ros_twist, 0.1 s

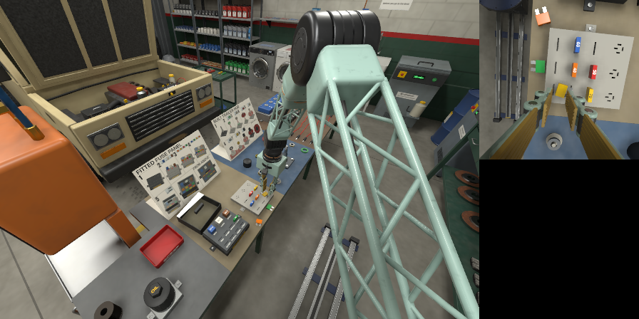R 671 532 59, 1 0 -100, 3 100 0, 30. Camera 47 259 872, 60 44 -67, 59 -80 0

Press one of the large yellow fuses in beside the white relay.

twist: {linear: {x: -0.014, y: 0.001, z: 0.001}, angular: {x: 0.00, y: 0.00, z: 1.47}}
gripper: {position: 0.037}
